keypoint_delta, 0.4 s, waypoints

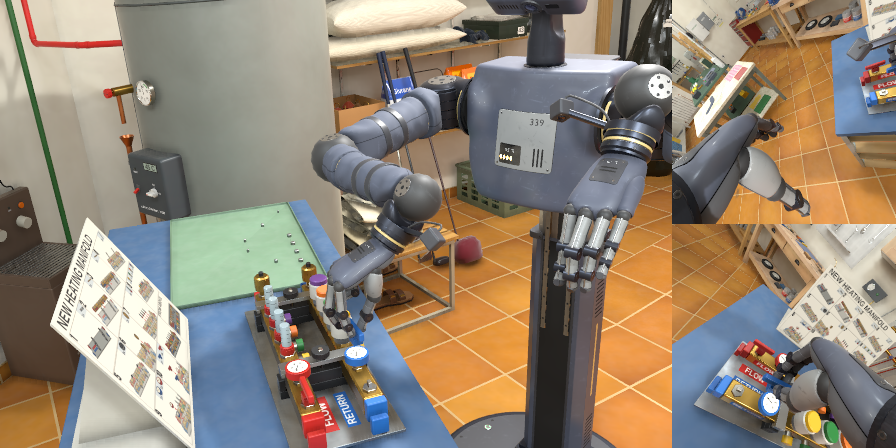R -10 525 865, -7 100 -2, -96 -7 -28, 4, tips 15 38 124, 24 56 126, 6 58 125, -10 43 56, -22 42 51. L 291 375 738, 0 100 0, 70 0 71, 96, tips 15 12 123, 21 -106 124, 4 -106 125, -13 -107 122, -28 -104 102. Base. Camera 682, -3 38 93, 100 8 0

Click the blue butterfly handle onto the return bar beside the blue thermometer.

R514545469497499500505500502t503516494i498492497m500493497r500500500l500500500 L500500500 B500500500
